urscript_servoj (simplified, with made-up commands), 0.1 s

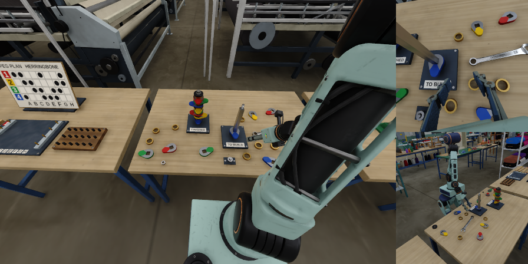R joints 13 17 -24 139 83 30 -127, 418 -143 925, 49 13 -86, 26 -96 0, 66. Torso joints 358. Base. Camera -5 139 1488, 62 3 -78, 5 -100 0
servoj([0.2355, 0.3006, -0.4163, 2.4274, 1.4469, 0.5235, -2.2099])
rq_move(133)
set_torso([0.358])
set_base([0.000, 0.000, 0.0000])

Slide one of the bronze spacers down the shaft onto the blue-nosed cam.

servoj([0.2987, 0.3514, -0.4424, 2.4014, 1.4395, 0.5742, -2.2774])
